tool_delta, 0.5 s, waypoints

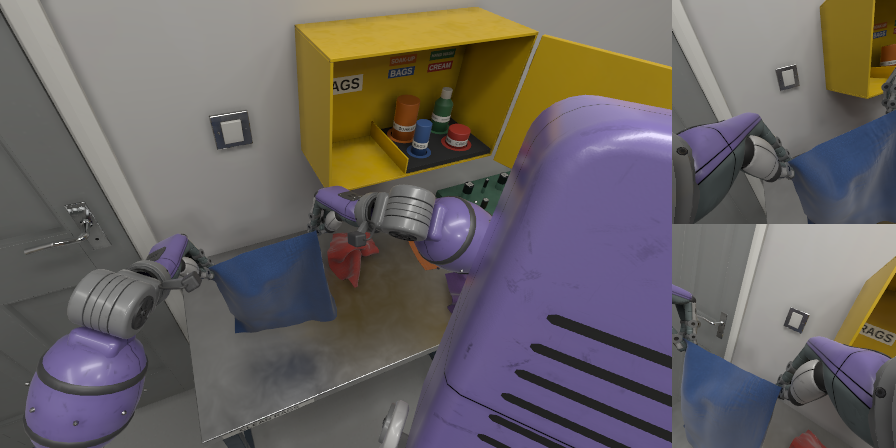R -30 493 481, -40 91 12, -52 -33 79, 0, tips 12 46 123, 22 48 125, 3 52 127, -12 47 122. L -223 516 399, 29 90 33, 35 23 -91, 0, tips 16 -39 126, 22 -53 127, 3 -49 126, -13 -47 122. Base. Camera 824, 1 70 71, 100 -2 0

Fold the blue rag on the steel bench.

R500499504503502523500t509536478i496477487m502485492r500500500 L502493481504494499500t506455474i497528486m502512492r500499500
